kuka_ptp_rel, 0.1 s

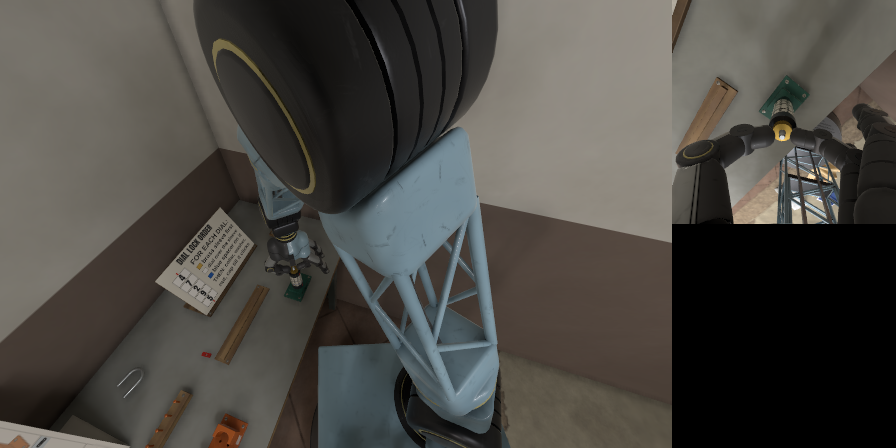R joints -65 21 -28 129 19 33 98, 425 314 123, -1 0 -100, 25 -97 0, 17, tips 0 -23 159, 30 95 176, 0 17 160, -30 94 176. Torso joints 452. Base. Camera 17 200 819, 64 -3 -76, -4 -100 0

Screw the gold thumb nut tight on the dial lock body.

PTP_REL {A1 -0.57, A2 0.18, A3 -0.77, A4 -0.05, A5 0.66, A6 0.10, A7 2.85}
GRIP(2.2)
